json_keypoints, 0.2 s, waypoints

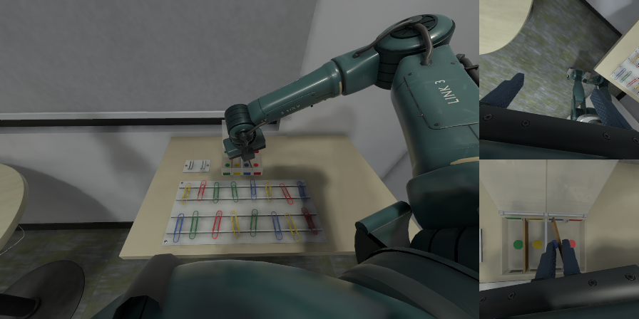R 487 -216 48, 33 -28 -90, -16 -96 23, 12. L 390 395 374, 0 0 -100, 0 -100 0, 110. Base. Head -22 44. Camera 105 -31 444, 67 -27 -69, -38 -93 0
{"right": {"points": [447.4, -183.1, 156.3, 489.9, -200.7, 44.3, 484.8, -231.5, 51.9]}, "left": {"points": [389.6, 395.0, 493.8, 389.7, 330.0, 373.9, 389.5, 460.0, 373.8]}, "base": [0.0, 0.0, 0.000], "head": [-0.389, 0.768]}

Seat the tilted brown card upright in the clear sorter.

{"right": {"points": [448.0, -184.5, 154.5, 490.7, -202.0, 42.5, 485.5, -232.9, 50.0]}, "left": {"points": [389.4, 394.8, 493.8, 389.5, 329.8, 373.8, 389.3, 459.8, 373.8]}, "head": [-0.386, 0.767]}
